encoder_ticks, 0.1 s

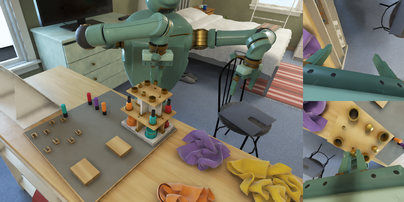R joints 123 19 -83 91 -118 129 29, 497 -54 237, -1 0 -100, 0 -100 0, 15. L joints 132 67 -104 110 145 -120 106, 477 344 174, 0 0 -100, -38 92 0, 110. Torso joints 201. Camera 1190 -161 634, -81 11 -58, 10 99 5
3449,2266,1105,3088,707,3511,2382,15,3552,2805,866,3296,3695,684,3256,110,201

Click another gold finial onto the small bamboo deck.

3445,2269,1107,3093,706,3506,2387,0,3551,2805,866,3296,3695,684,3256,110,201
